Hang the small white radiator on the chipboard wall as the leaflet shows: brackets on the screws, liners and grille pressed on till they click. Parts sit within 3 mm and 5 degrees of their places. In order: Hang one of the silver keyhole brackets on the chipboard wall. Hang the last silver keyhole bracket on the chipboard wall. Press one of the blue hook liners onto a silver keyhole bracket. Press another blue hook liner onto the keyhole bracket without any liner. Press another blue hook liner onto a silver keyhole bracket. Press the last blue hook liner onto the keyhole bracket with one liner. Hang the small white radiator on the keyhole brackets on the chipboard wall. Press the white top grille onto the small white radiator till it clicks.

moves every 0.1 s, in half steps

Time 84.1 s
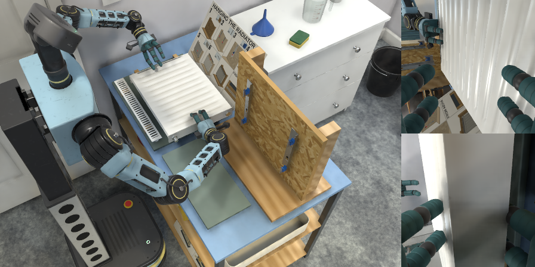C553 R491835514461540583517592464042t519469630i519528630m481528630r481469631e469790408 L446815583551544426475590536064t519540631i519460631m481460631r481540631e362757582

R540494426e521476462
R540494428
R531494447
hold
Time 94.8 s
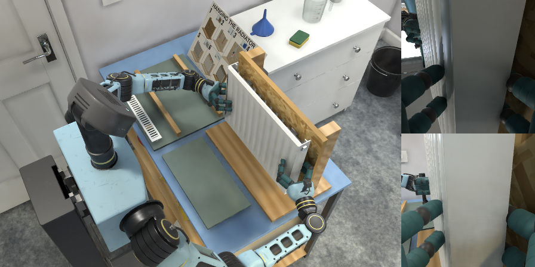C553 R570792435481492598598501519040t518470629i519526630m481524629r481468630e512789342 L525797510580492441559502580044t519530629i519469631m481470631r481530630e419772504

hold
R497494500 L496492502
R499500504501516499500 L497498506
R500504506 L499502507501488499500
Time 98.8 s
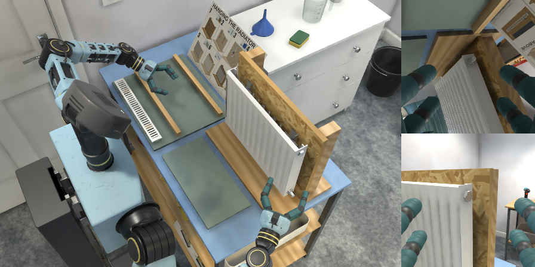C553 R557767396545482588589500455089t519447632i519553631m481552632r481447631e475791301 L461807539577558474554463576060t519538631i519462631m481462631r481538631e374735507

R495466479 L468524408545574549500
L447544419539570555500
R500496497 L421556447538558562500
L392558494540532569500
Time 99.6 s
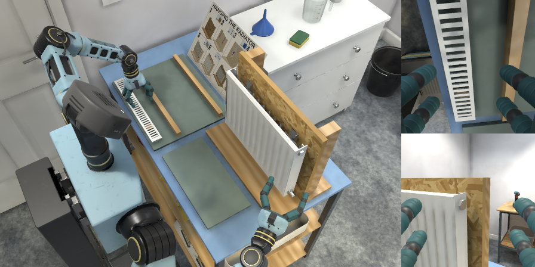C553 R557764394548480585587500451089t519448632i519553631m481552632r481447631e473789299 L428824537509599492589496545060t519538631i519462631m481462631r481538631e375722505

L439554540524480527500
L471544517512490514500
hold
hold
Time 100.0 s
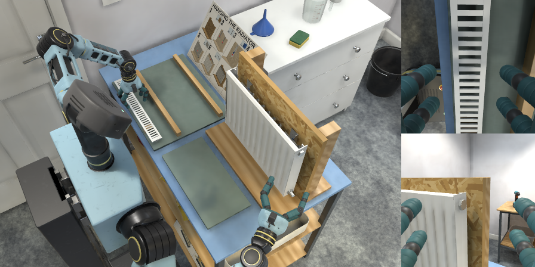C553 R557764394548480586587500451089t519448632i519553631m481552632r481447631e473789299 L422830541500600500587500550060t519538631i519462631m481462631r481538631e377724507

L499500499
hold
hold
hold
hold
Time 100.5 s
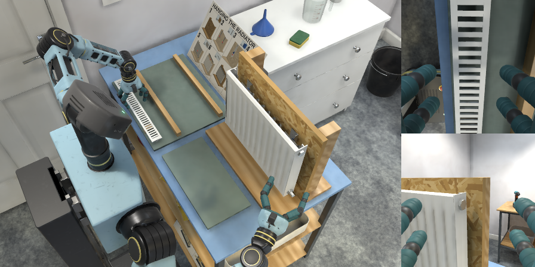C553 R557764394548480586587500451089t519448632i519553631m481552632r481447631e473789299 L422831541500600500587500550060t519538631i519462631m481462631r481538631e377724507

L500518497
L500538497
L501554499
L501558499501498501500
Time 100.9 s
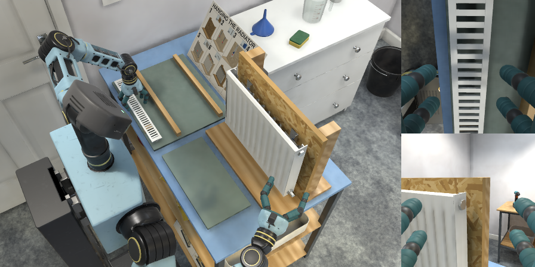C553 R557764394548480586587500451089t519448632i519553631m481552632r481447631e473789299 L423836541500600500587500550060t519538631i519462631m481462631r481538631e377729508

L500548500
L499538499
hold
hold
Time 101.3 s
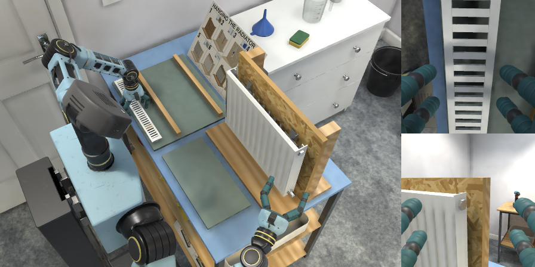C553 R557764394548480586587500451089t519448632i519553631m481552632r481447631e473789299 L423843542500600500586500551060t519538631i519462631m481462631r481538631e376737508

L500500497
Lt500495500i500505500m500505500r500495500
hold
Lt500495500i500505500m500505500r500495500
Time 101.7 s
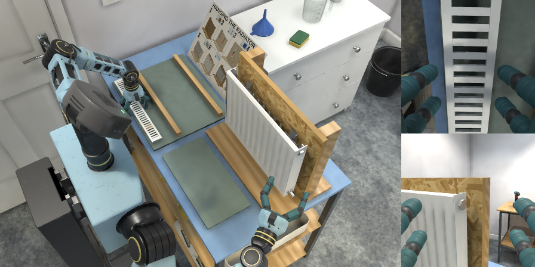C553 R557764394548480586587500451089t519448632i519553631m481552632r481447631e473789299 L423843541500600500586500551054t519535631i519465631m481465631r481536631e376738508

Lt500495500i500505500m500505500r500495500
Lt500495500i500505500m500505500r500495500
Lt500495500i500505500m500505500r500495500
Lt499500500i500505500m500505500r500495500
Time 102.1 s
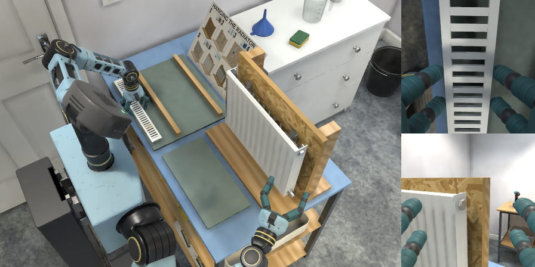C553 R557764394548480586587500451089t519448632i519553631m481552632r481447631e473789299 L423843541500600500586500551044t519530631i519470631m481470631r481530631e376738508

Lt500501500i500505500m500500501r500495500
Lt500498500i500502500m500502500r500498500
Lt500493499i500507499m500507499r500493499
Lt500492499i500510498m500511498r500489498
Li500511498
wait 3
Le493506499
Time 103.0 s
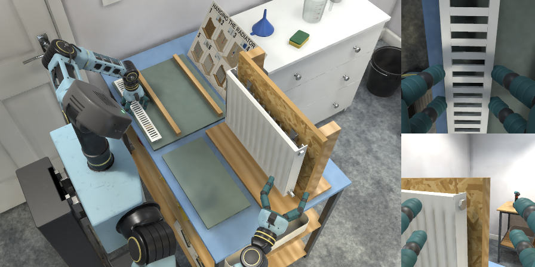C553 R557764394548480586587500451089t519448632i519553631m481552632r481447631e473789299 L423843541500600500586500551042t519529631i519471631m481471631r481529631e376737508

hold
Re501500501 Le491514495
hold
hold
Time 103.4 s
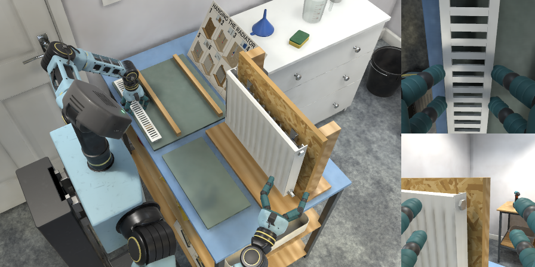C553 R557764394548480586587500451089t519448632i519553631m481552632r481447631e473789299 L423843541500600500586500551042t519529631i519471631m481471631r481529631e375739507

hold
Re499500499 Le494508497
hold
hold
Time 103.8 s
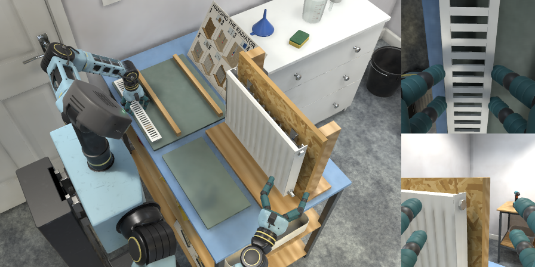C553 R557764394548480586587500451089t519448632i519553631m481552632r481447631e473789299 L423843541500600500586500551042t519529631i519471631m481471631r481529631e374740507

hold
Re499500499 Le497508497
R500500497
hold
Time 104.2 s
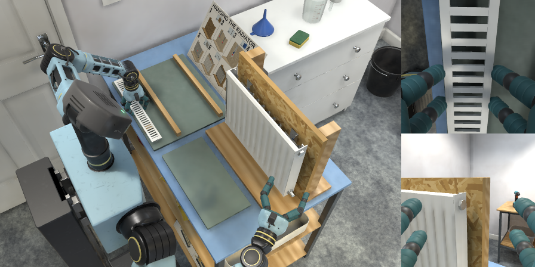C553 R557764394548480586587500451089t519448632i519553631m481552632r481447631e473789299 L423843541500600500586500551042t519529631i519471631m481471631r481529631e373741507

hold
L499482499e491498495
Re503500497 L499456499e475500486
L515428487501500499500e466496477
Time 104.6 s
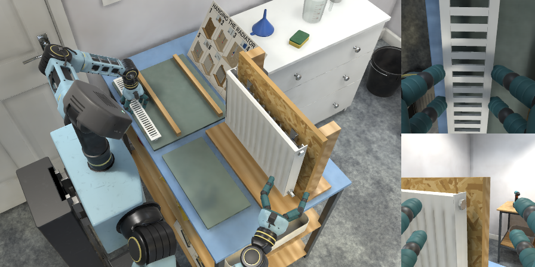C553 R557764394548480586587500451089t519448632i519553631m481552632r481447631e473790299 L423839542499600501586500551042t519529631i519471631m481471631r481529631e372741506

L542408468503502494500e465496479
L573402447502502491500
L596400433505500488500
L610402424505500488500
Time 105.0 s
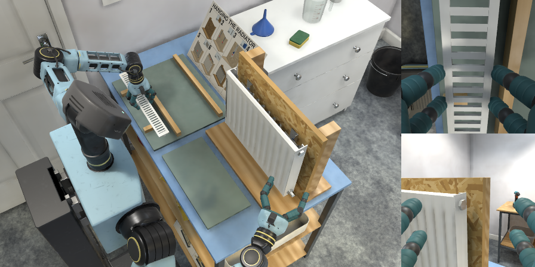C553 R557764394548480586587500451089t519448632i519553631m481552632r481447631e473789299 L435823533505600503586494551042t519529631i519471631m481471631r481529631e367740503

L614404420506500487500
L614406420506500487500
L614406420506500487500
L615406421505500488500
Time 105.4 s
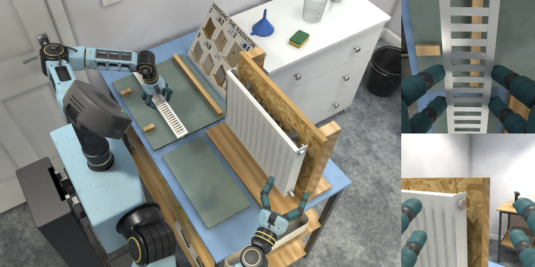C553 R557764394548480585587500451089t519448632i519553631m481552632r481447631e473789299 L454807520512599508585486550042t519529631i519471631m481471631r481529631e372740506

L617406420505500488500
L615406421504500490500e592488538
Re496500504 L615408421504500490500e608478533
L617410423504502493500e617472529
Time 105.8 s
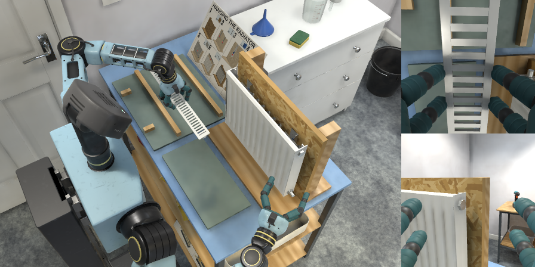C553 R557764394548480585587500451089t519448632i519553631m481552632r481447631e473789299 L475792507517598511584480550042t519529631i519471631m481471631r481529631e387738512

L618412424504502493500e625466520
L618412424504500493500
L621412424
L621412424503500494500
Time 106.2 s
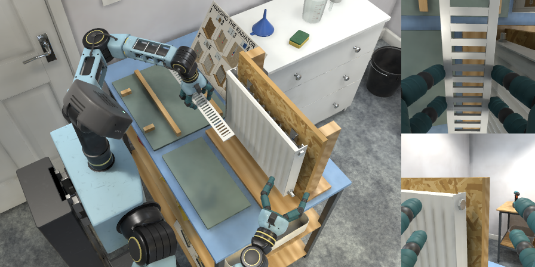C553 R557764394548480585587500451089t519448632i519553631m481552632r481447631e473789299 L495777495519597513584477550042t519529631i519471631m481471631r481529631e410732514

L621414424e639454467
L621414424e631442452
L621414427
L621414427501500496500
